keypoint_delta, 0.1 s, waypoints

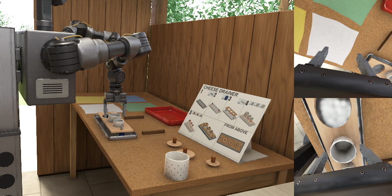R -152 379 1404, 0 100 0, 93 0 36, 91. L -216 257 1817, 0 100 0, 53 0 -85, 80. Base. Camera 458, 1 19 98, 100 -6 0

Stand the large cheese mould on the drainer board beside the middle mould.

R505465492496500499505499502 L500500500500500500499500499 B500500500
